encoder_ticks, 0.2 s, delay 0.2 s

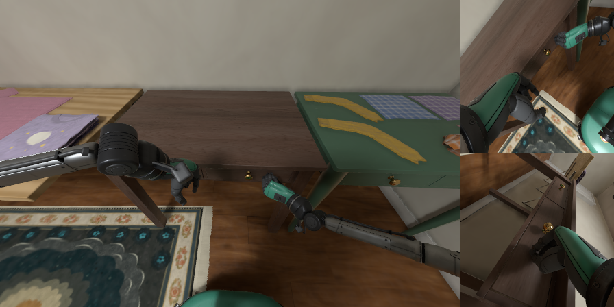R joints 55 54 -88 97 91 28 -118, 572 -135 675, 98 -2 -17, 1 100 -2, 0, tips 15 43 120, 25 48 125, 4 44 122, -10 42 60, -21 40 54. L joints 89 68 -81 138 67 -71 52, 395 131 823, -23 0 -97, -90 38 21, 18, tips 15 -24 124, 15 -70 125, 7 -43 74, -10 -41 66, -21 -39 59. Torso joints 155. Base. Head 3 32. Camera 192 5 1196, 70 4 -72, 5 -100 -1
2668,2662,1046,3156,3085,2370,711,0,15,43,120,25,48,125,4,44,122,-10,42,60,-21,40,54,3060,2824,1127,3621,2810,1241,2634,18,15,-24,124,15,-70,125,7,-43,74,-10,-41,66,-21,-39,59,155,0,0,2048,2082,2411

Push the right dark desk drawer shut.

2635,2692,1051,3207,3101,2398,665,0,14,46,118,25,49,125,2,48,125,-10,42,60,-22,40,55,3060,2824,1127,3622,2810,1241,2635,18,15,-24,124,15,-71,125,7,-43,74,-10,-40,66,-21,-39,60,156,0,0,2048,2082,2411
